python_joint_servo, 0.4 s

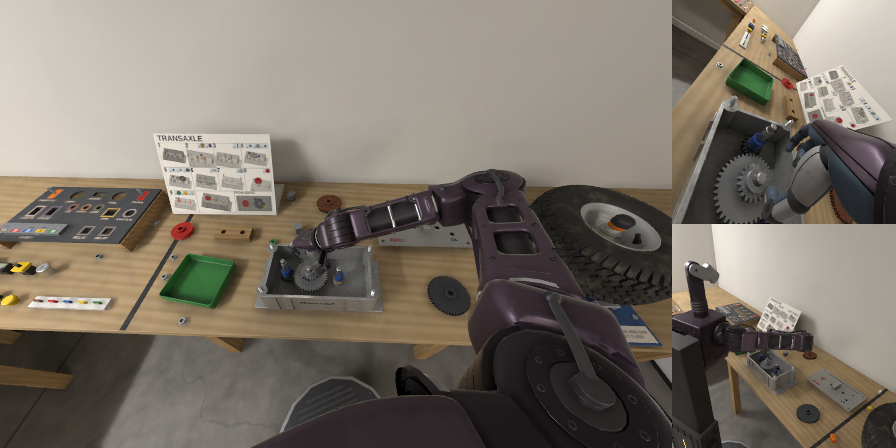R joints 77 47 -104 120 39 -48 54, 445 -63 150, 0 0 -100, 78 62 0, 32, tips 13 9 96, 13 70 97, 5 36 62, -8 33 55, -18 32 49. Torso joints 805. Base. Head -20 50. Camera 123 -29 672, 60 -22 -77, -34 -94 0
arm.servo_j([1.340, 0.821, -1.812, 2.099, 0.683, -0.846, 0.942])
arm.gripper.move(0.032)
arm.move_thumb(0.013, 0.009, 0.096)
arm.move_index(0.013, 0.070, 0.097)
arm.move_middle(0.005, 0.036, 0.062)
arm.move_ring(-0.008, 0.033, 0.055)
arm.move_little(-0.018, 0.032, 0.049)
torso.move(0.805)
base.move(0.000, 0.000, 0.000)
head.move(-0.349, 0.873)

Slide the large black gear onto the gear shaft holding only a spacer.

arm.gripper.move(0.037)
arm.move_thumb(0.013, 0.005, 0.096)
arm.move_index(0.013, 0.074, 0.096)
arm.move_middle(0.005, 0.036, 0.063)
arm.move_ring(-0.008, 0.033, 0.056)
arm.move_little(-0.018, 0.032, 0.050)
